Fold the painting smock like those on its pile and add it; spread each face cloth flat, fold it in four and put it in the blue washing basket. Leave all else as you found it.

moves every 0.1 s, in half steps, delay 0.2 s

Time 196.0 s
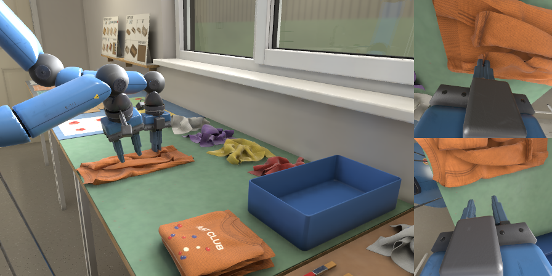C518 R446586465505595531585480549039e381548400 L457602519500600499415499448004e379532504

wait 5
L500500500500500500510
L502500500500500500515
L502500502
L502502502500500500524
L502502502
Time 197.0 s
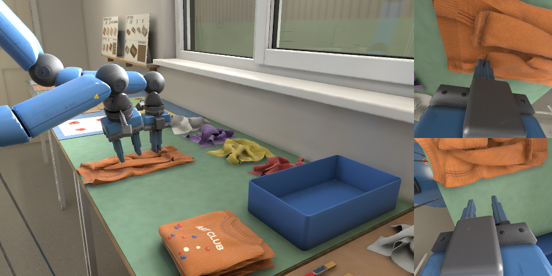C518 R446586465505595531585480549039e381548400 L456602519500600499415499448004e379531504

hold
L502500500
L500498500
L498490500500500498500
L496480499503500496500
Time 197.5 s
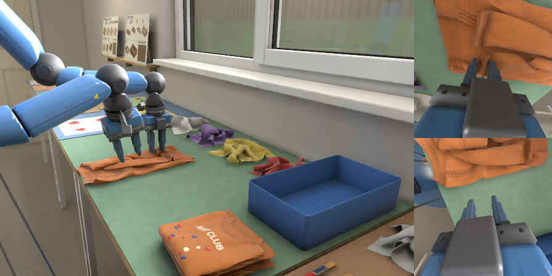C518 R446586465505595531585480549039e381548400 L457603520500600499415499448028e380531505

L494470499503500496500
L492464499503500496500
L492466499505500495500
L490476498
R498500500 L486486496502500498500
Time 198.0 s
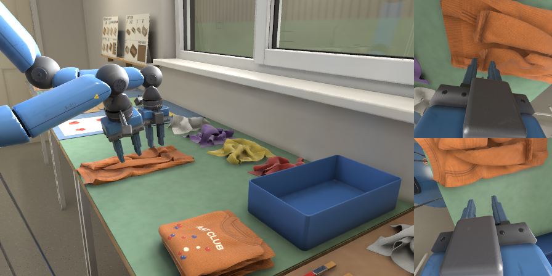C518 R446586465505595531585480549039e381548400 L456597520503600501415503448028e376534504

R496500501498500500500 L483496495500500498503
R490500502 L475500490
R488502502496500499500 L468500487500500498500
R484502501494500499500 L462500482
R479502503494500501500 L457500479
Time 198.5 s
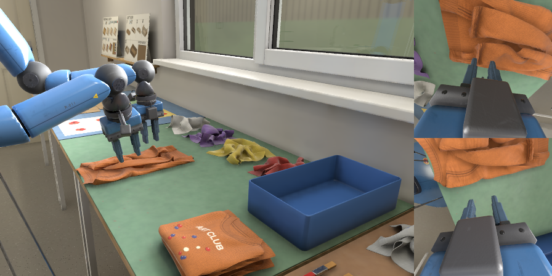C518 R445586466505595531585480550039e381548399 L451593518505600503415506448028e370537502

R477504503494500501500 L451500478
R475506504494500499500 L449500476498500498500
R473506506494500499500 L445500473
R473506504492500501500 L444500473
R473506504492500501500 L444500473500500498503
